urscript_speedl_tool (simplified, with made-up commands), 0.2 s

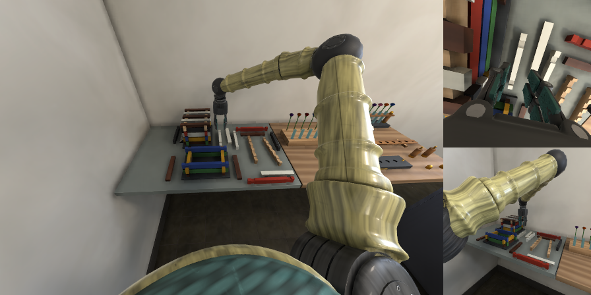R -7 496 782, 0 100 0, 100 0 2, 38. Base. Head -26 41. Camera 621, 0 66 75, 100 0 0

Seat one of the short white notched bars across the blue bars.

speedl(in_tool([0.005, 0.002, 0.173, -0.01, 0.01, -0.11]), a=5)
rq_move(169)
set_base([0.000, 0.000, 0.00])
set_head([0.00, 0.00])
